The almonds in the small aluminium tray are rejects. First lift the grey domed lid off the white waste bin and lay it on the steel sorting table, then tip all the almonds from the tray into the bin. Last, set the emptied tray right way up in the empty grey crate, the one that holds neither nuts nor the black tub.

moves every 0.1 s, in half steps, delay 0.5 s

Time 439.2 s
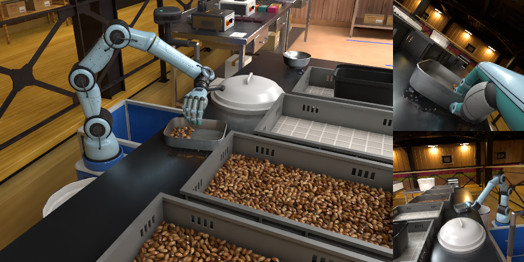C528 R501685609488582444482443420007t518542649i526567651m505566649r485566645l468572630e416602652

Ri499491496m500498499l500499500
Rt504532487r501495498
R500496500
R500480500
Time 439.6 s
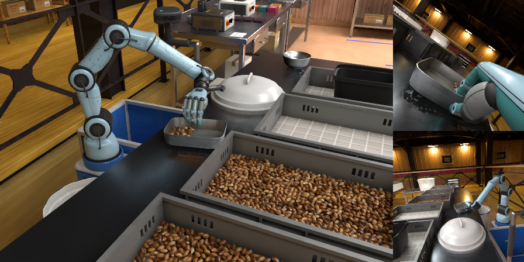C528 R501686608488582445482443419001t518541649i525559649m505561647r485561646l468572630e416602652

R500458500
R500430500503500499500
R500414500506500499500
R500420500506500499500
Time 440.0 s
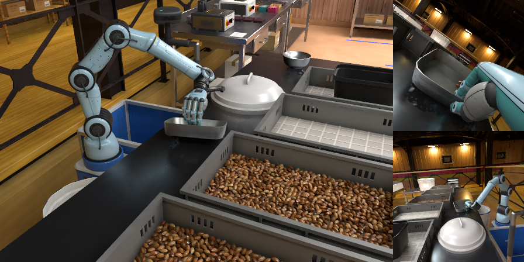C528 R501686608488582445483443419000t517543648i525558649m505560646r485560645l467571630e416602652

R500440500503500499500
R500466500
R500484500500500500500
Ri499491497l500499500
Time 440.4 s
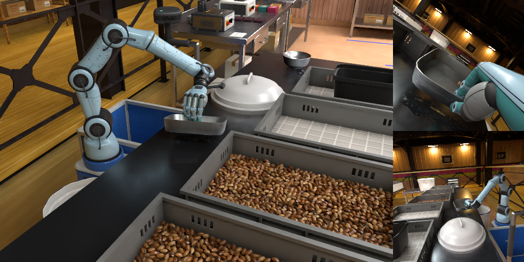C528 R501678608488583446482444419000t517543648i525558649m505560646r486561645l468571630e411599651

hold
hold
hold
R500498500497500501500
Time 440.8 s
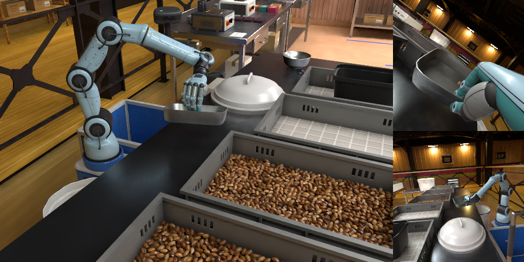C528 R501669608489585448482447417000t518543648i525558649m505560646r486561645l468571630e408597651

hold
hold
Rm500497499r500495497l500499500
R499498502
